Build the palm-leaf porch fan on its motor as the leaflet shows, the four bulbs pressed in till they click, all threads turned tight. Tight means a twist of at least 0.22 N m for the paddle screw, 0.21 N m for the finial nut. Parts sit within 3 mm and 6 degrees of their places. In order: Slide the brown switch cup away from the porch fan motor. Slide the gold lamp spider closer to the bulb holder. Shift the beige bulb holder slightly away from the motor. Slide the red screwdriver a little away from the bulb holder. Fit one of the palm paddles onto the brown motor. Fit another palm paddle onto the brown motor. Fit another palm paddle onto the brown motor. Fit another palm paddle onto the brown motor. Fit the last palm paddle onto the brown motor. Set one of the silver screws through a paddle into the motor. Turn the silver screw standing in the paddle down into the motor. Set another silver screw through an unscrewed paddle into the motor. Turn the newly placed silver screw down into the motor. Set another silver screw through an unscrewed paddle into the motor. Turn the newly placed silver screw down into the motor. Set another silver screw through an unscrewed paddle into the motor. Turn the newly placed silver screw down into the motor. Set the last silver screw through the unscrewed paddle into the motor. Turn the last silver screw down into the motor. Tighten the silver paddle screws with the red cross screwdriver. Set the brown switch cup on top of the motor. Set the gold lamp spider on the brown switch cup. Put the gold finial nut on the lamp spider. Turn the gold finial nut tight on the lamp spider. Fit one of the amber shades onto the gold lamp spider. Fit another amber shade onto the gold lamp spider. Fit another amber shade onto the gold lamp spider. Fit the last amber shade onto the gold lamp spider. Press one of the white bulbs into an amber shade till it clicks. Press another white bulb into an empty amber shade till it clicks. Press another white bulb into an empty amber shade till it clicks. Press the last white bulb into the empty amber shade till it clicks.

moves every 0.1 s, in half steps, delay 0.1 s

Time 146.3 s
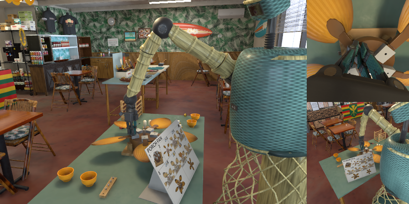C516 R462650598500600499568501573009e514487573

R516500509501614499500
R516500507503614497500e496522414
R517500502503614497500e497528410
R517500499501614499500e500530415
R517500497501612499500e501532416
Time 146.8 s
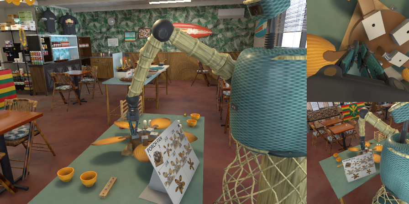C516 R466650599500600499597500475009e514492554

R515500495501614499500e503534418
R512500492501614499500e503536421
R510500490501614499500e504538422
R507500490501610499500e506538429
R505500488503610500500e509538435
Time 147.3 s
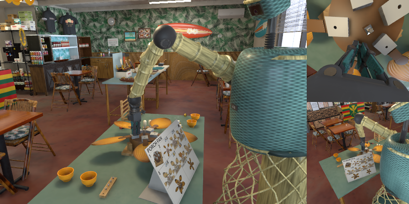C516 R469650597500600499526499403009e515501534

R501500490501608499500e508538442
R498500490500606500500e507536449
R498500493501590501500e502510483
R497500497503572500500e499478524
R499500499500544500500e498472534
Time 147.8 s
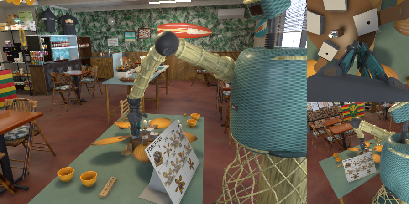C516 R468650593500600500442500419009e516505527

hold
hold
R503500506501500499513
hold
hold
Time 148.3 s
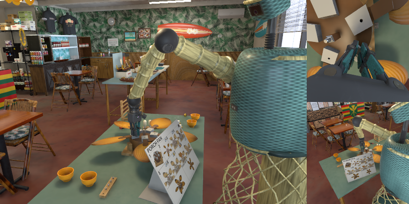C516 R468649594500600500435500424023e516503529

R500502500
R500502497500498500500
R503502500500482500500e497484524
R504502504500460500500e495460558
R506502508500430500500
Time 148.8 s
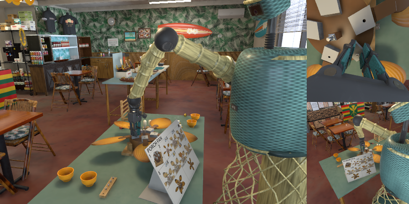C516 R468649594500600500447500415022e516499535

R506502511499404499500
R503502511499392499500
R500502511500390500500
R499502513500388500500
R496502513500388497500
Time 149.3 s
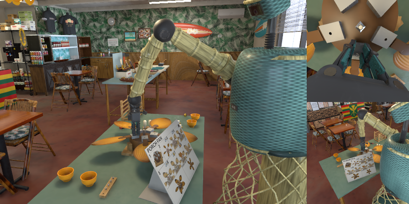C516 R468649597500600500542500409022e515489556

R493502513500390497500
R490502510500390500500
R486502503499388501500
R484502499499390499500
R483502498501388499500
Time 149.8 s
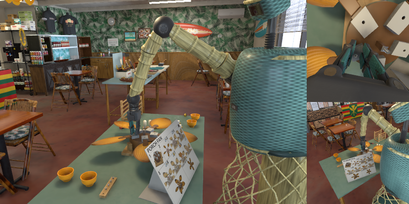C516 R466649600500600500600500491022e515485576

R486502495500390500500
R488502492500390500500
R490502490500390500500
R491502489500388500500e505504559
R495502487500390500500e506504561
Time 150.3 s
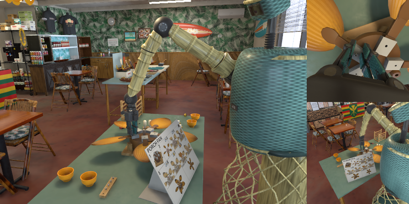C516 R462649598500600500557500582022e516485592

R497502486500390500500e505506556
R500502486500390500500e505506554
R502502486500388500500e506508555
R507502487500390500500e508510556
R509502487500390500500e509512558
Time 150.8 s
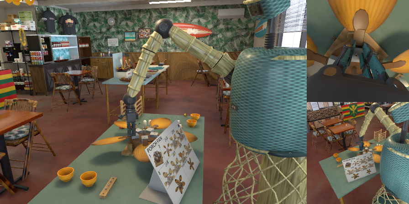C516 R462649595500600500457500590022e518487607

R511502488500390500500e511514562
R511502491500390500500
R512502492500390500500
R513502495499390501500
R515502498500390500500
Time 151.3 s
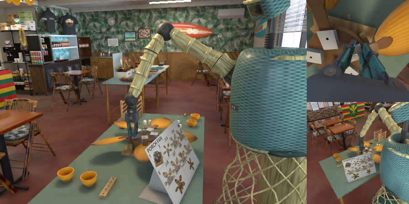C516 R465649592500600500400500508022e521491625

R514502502500408500500e513520550
R509502503500430500500e511514538
R504502501500458500500e507510525
R501502501500484500478
hold
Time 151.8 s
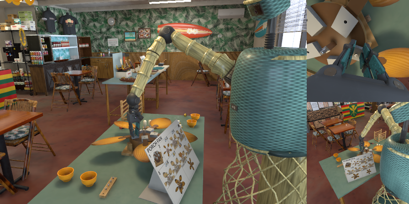C516 R467650593500600500412500453022e524495634

hold
R501500499
hold
R499500499500518500500
R497500497500542500500
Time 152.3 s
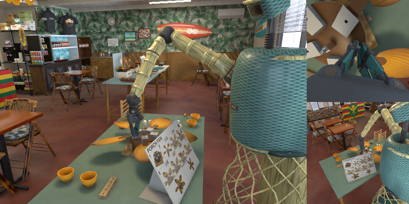C516 R467650593500600500409500458009e524494633

R491500497500572500500
R489500498500598500500
R486500500500612500500
R487500505500616500500
R488500508503616500500
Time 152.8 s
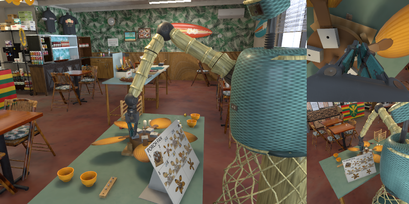C516 R463650593500600499410500544009e520489617

R490500510501614499500
R493500513500614500500
R496500516503616500500
R499500516501616499500
R502500515501616499500
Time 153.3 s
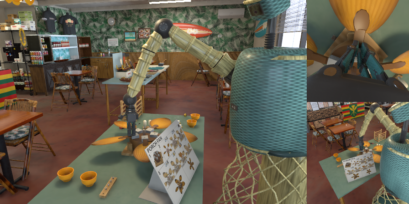C516 R461650596500600500497500600009e517486600

R506500514501614499500
R509500514501612499500
R512500511501614499500
R515500511501614499500e495500444
R516500507501614499500e495502438
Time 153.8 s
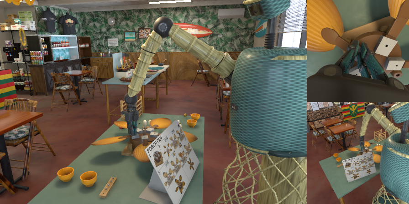C516 R463650599499600499587501550009e516485585

R517500505501616499500e495504432
R517500502501616499500e495508429
R517500499501616499500
R517500497501616499500
R514500494501616499500
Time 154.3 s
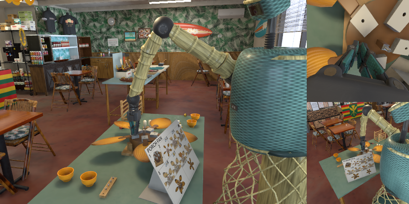C516 R467650599500600499585500447009e515487567

R512500492501616499500
R510500490501614499500
R507500490501616499500
R504500490501616499500
R501500490501614499500
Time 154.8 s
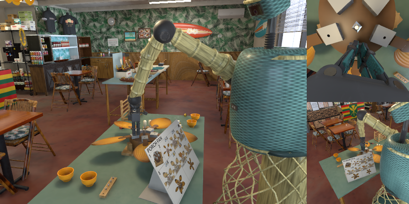C516 R469650595500600499493499400009e515494544

R497500492500612500500
R497500494503596500500
R497500497503576500500
R497500500501548501500
R500500503501522501500
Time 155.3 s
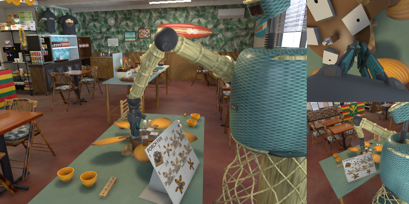C516 R467650593500600499425499434009e516502530

R502500504
hold
R502500504501500499512
hold
hold
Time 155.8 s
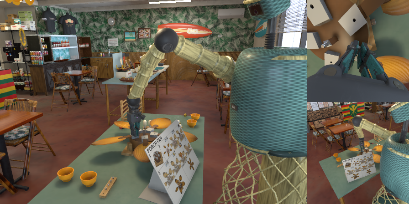C516 R467649593500600500423500436020e516503529

hold
R501502499500498500500
R503502500500484500500
R506502503500460500500
R507502507500432500500
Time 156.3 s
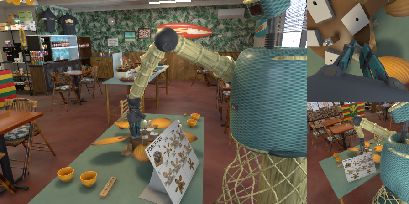C516 R468649594500600500433500426021e516501532

R507502510500406500500
R506502511499392499500e495468564
R503502514500388497500e495468569
R500502514501386499500e496468581
R498502514500384500500e497470585
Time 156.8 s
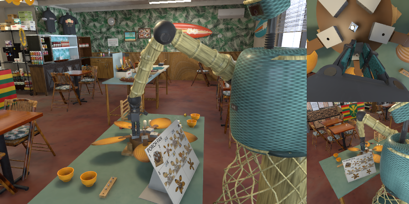C516 R468649597500600500524500403021e515492550

R496502513499384499500e499474584
R493502513499384499500
R489502509500386500500
R485502502500386500500
R483502498500386500500
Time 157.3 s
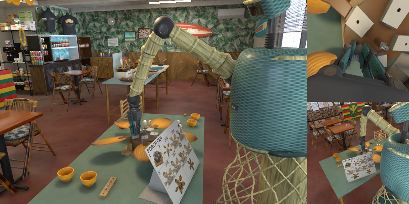C516 R466649600500600500597500476021e515486572

R484502496501384499500
R486502495501384499500
R487502491500384500500
R488502489500384500500
R492502488500386500500
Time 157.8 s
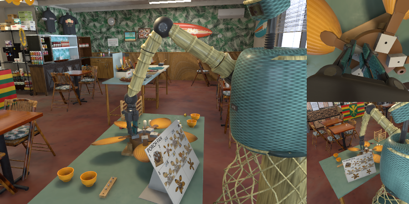C516 R462649598500600500565500576021e516485588

R497502486500386500500
R500502486500386500500
R502502486500386500500
R504502487500386500500
R507502487500386500500
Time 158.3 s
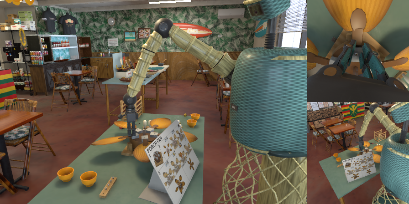C516 R462649595500600500463500593021e518486603

R511502488500386500500
R514502491500386500500
R512502492500386500500
R514502494500386500500e514524579
R515502498500386500500e517528581
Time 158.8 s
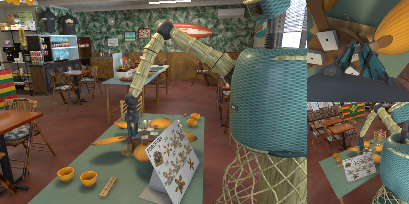C516 R465649592500600500401500511021e521490622

R514502502500398500500e517526570
R510502504500422500500e513522553
R504502501500452500500e508514532
R503502500499478499500
R501502499500496500478
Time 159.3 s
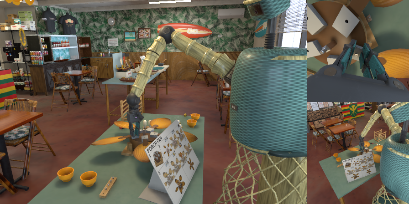C516 R467650593500600500413500450021e524495634

hold
hold
R500500500
hold
hold
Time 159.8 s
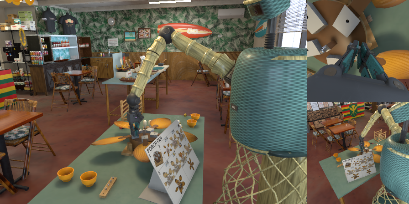C516 R467650593500600500413500451009e524495634

R499500499499514499500
R496500499500536500500
R493500499500564500500
R489500498500594500500
R487502502501610501500
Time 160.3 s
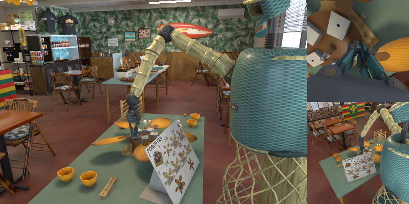C516 R465650592500600499400500495009e522492626

R487502505503614500500
R489502509503616500500
R490502510503616500500
R493502513503616500500
R495502514503614500500
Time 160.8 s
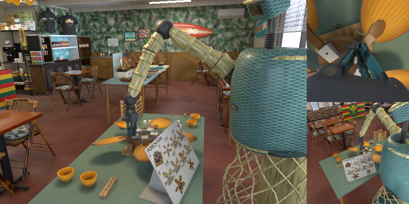C516 R462650594500600499448500586009e518487607

R499502516503614500500
R502500515503616500500
R505500515501614499500
R509500514501614499500
R512500514503614500500e494498439
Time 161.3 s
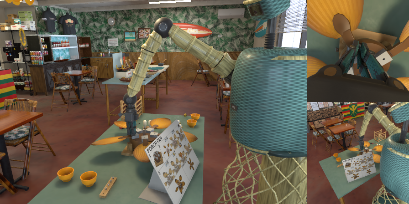C516 R462650598500600499551501586009e516485592

R515500511503614497500
R514500508503614497500
R517500505501616499500
R517500502501614499500
R517500499501614499500
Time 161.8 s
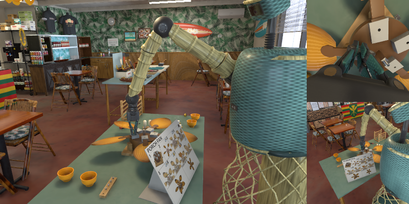C516 R465650600500600499600500495009e515486576

R515500495501614499500
R514500494501614499500
R512500492501614499500
R511500491501614499500
R507500490501614499500
